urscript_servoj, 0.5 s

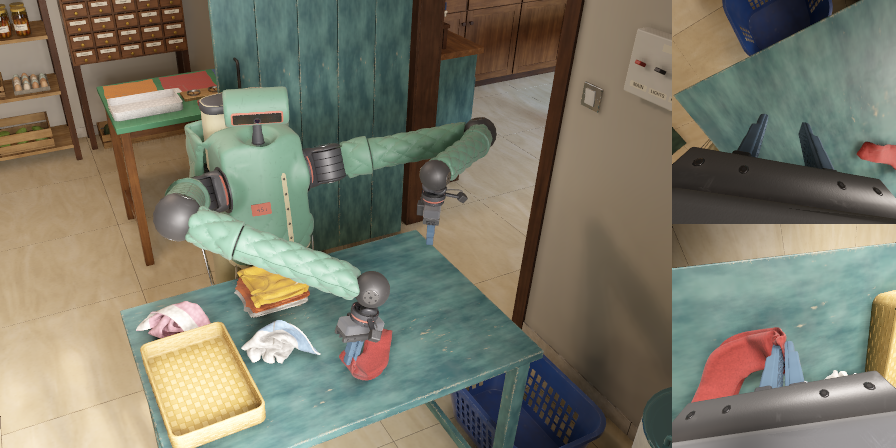R joints 119 21 -124 87 -70 84 54, 859 -108 83, 0 -28 -96, 0 -96 28, 5. L joints 114 67 -95 125 106 -98 -71, 594 324 161, 0 0 -100, 76 -65 0, 44. Torso joints 448. Base. Camera 1937 -736 1282, -74 40 -54, 48 87 -1
servoj([2.0789, 0.3746, -2.1635, 1.5128, -1.2283, 1.4738, 0.9496]) # right
rq_move(244) # right
servoj([1.9839, 1.1645, -1.6614, 2.1795, 1.8586, -1.7110, -1.2467]) # left
rq_move(152) # left
set_torso([0.448])
set_base([0.000, 0.000, 0.0000])

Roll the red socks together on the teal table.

servoj([2.0707, 0.3905, -2.2116, 1.5365, -1.2956, 1.4959, 0.9531]) # right
rq_move(240) # right
set_base([0.000, 0.000, 0.0003])
